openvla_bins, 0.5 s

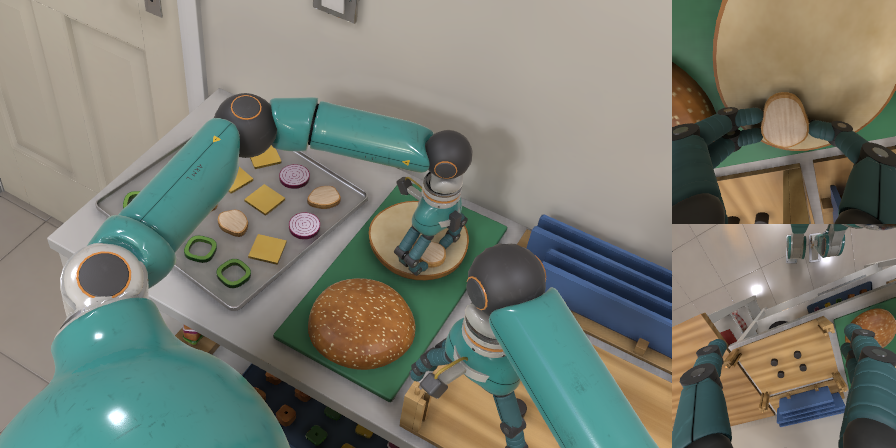R 151 211 1012, -4 67 74, -63 -59 50, 126, tips 0 -75 146, 12 74 147, -12 74 147. L 157 54 1485, -3 67 74, 75 -48 46, 44, tips 0 33 130, 12 -28 131, -12 -29 131. Base. Camera 1168, 4 -67 -74

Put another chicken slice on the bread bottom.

128 128 128 128 128 128 255 128 128 128 128 128 128 128 128 128 129 118 116 128 128 128 117 128 133 132 128 121 132 128 121 132 128 128 128
